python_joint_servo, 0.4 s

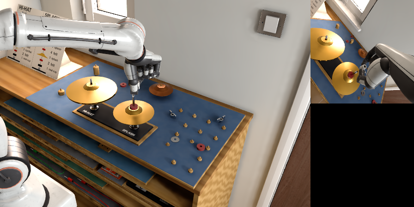R joints 27 -11 115 19 62 -82, 524 -108 192, 4 -1 -100, 93 37 4, 2, tips 25 49 154, 26 83 156, 9 63 89, -14 60 80, -31 59 72. Torso joints 365. Base. Camera -180 -644 752, 68 45 -58, 56 -83 2
arm.servo_j([0.480, -0.191, 2.008, 0.332, 1.077, -1.435])
arm.gripper.move(0.002)
arm.move_thumb(0.025, 0.049, 0.154)
arm.move_index(0.026, 0.083, 0.156)
arm.move_middle(0.009, 0.063, 0.089)
arm.move_ring(-0.014, 0.060, 0.080)
arm.move_little(-0.031, 0.059, 0.072)
torso.move(0.365)
base.move(0.000, 0.000, 0.000)

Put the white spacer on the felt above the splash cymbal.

arm.servo_j([0.500, -0.217, 2.032, 0.324, 1.129, -1.475])
arm.gripper.move(0.000)
arm.move_thumb(0.025, 0.054, 0.152)
arm.move_index(0.027, 0.078, 0.154)
arm.move_middle(0.009, 0.063, 0.090)
arm.move_ring(-0.015, 0.060, 0.080)
